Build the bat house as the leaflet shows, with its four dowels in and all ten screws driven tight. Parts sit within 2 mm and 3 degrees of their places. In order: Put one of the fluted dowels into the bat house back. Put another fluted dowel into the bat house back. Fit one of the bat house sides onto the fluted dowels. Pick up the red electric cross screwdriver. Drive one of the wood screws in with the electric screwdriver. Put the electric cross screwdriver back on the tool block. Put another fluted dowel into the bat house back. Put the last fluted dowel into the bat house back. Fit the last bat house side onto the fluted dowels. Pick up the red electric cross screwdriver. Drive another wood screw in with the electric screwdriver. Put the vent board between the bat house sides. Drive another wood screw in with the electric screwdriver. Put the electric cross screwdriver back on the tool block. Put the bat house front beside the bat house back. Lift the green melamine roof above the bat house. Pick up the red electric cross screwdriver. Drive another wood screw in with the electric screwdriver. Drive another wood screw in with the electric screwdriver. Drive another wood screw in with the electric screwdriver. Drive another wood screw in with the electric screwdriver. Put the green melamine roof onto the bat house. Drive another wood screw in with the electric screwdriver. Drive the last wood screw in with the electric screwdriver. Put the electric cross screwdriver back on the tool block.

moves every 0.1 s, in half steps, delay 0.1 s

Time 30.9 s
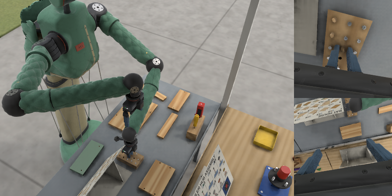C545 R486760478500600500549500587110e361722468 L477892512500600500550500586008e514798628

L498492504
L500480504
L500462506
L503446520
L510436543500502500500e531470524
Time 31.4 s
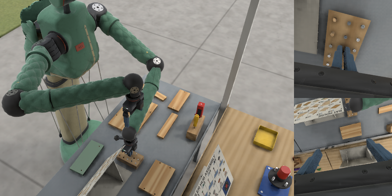C545 R486760478500600500549500587110e361722468 L477889512500600500550500586006e515797628

L521452581500506500500e549474555
L527476616500510500500e559486584
L534492638500510500500e562494604
L534494642502510502500e558492608
L532494638502510502500e550490605
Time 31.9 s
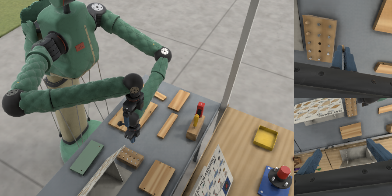C545 R486760478500600500549500587110e361722468 L483880534501600499555501584006e529790648

L532494638502510500500e546490611
L532494638502510500500e539490612
L530500632502510500500e534490610
L524518606502508500500e519500583
L516538573502506500500e507516554
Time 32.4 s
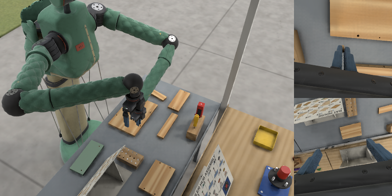C545 R486760478500600500549500587110e360722468 L490879568500600499562500578006e541785678

L508542539e499522522
L501534516e496520504
L500516504
hold
hold
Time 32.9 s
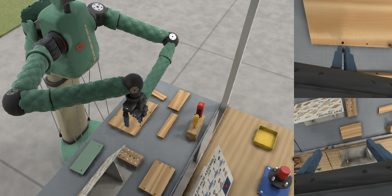C545 R486760478500600500549500587110e360722468 L493887578500600500564500577006e542788686

hold
hold
L500502502498500500500
L500506500
L498508502
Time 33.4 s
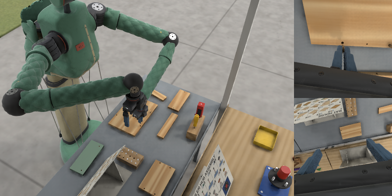C545 R486760478500600500549500587110e360722468 L493887578500600500564500577006e542789686

L498508502
L498510502
L500510502
L500508502
L500508502
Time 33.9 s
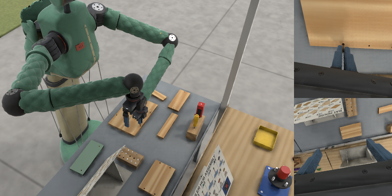C545 R486760478500600500549500587110e360722468 L493890578500600500564500577006e541791686

L500510502
L500510504
L498508502
L498508502
L498508502
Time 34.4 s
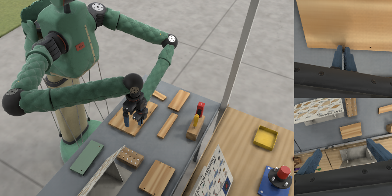C545 R486760478500600500549500587110e360722468 L493893578500600500564500577006e541792686

L500512502
L498514504
L498516504
L500496502
hold
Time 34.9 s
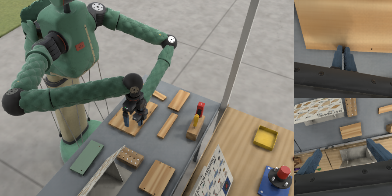C545 R486760478500600500549500587110e360722468 L493895578500600499564500577006e540794686

hold
hold
hold
hold
hold
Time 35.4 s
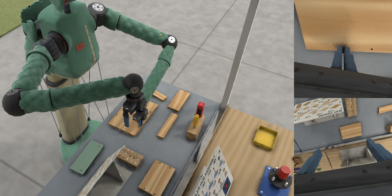C545 R486760478500600500549500587110e360722468 L493895578500600500564500577006e540794686

hold
hold
R500496504500500500465 L498496504500500500517
R498496504
hold
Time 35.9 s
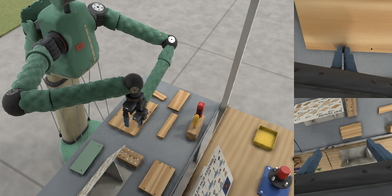C545 R486760478500600500549500587104e360722468 L493895578500600500564500577006e540794686

hold
hold
L500498502
R503504510500502500500 L500490502
R509514519500506500500 L500472502
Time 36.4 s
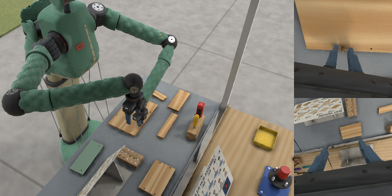C545 R486760478500600500549500587075e360722468 L493894578500600500564500577023e540793686

R518532537500514500500 L502448506
R529552560500524500500 L507428516e513462513
R538572576498532500500 L524432543e518456541
R543584587498536500500 L545452581e519462583
R547590593500538500500 L562474612e515472617
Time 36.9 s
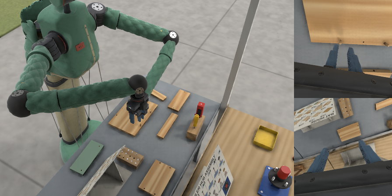C545 R492771488500600500563500578075e367724469 L495882581500600499564500577023e543786691

R549590595500538500500 L569484626e509472627
R547588591500538500500 L569486624e503468626
R547592591500538498500 L571486626e494470630
R545590587500538498500 L569486622e487472625
R547592589500538498500 L571484624e480468631
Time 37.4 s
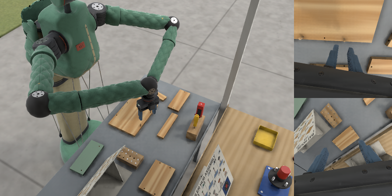C545 R504796511499600499585501552075e384728471 L512877611500600499564501577023e545777725

R547590591500538498500 L571484626e473468627
R547590591500538498500 L569486624e467470620
R547592591500538500500 L569486624e461472614
R547590589500538500500 L567486620e458474606
R545592589502538498500 L564486612e458474594
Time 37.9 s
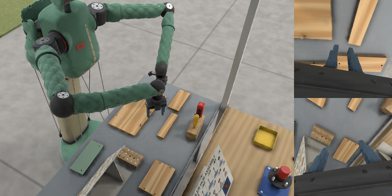C545 R516820534499600499598501520075e407736477 L530874644500600499564501576023e536768760

R545590587500538498500 L553488593
R545592585500540498500e599556554 L536490570
R545590585500538498500 L524490543
R545592587500538498500 L513494523502500500500
R545592587500538500500 L504496508
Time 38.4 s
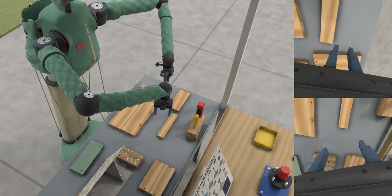C545 R529844557499600500599501486075e430748489 L542872666500600499564501577023e526763780

R545590583500538498500e584566571
R541588581500536498500e580564575
R534586570500530498500
R521578547500520498500
R509562521500510498500
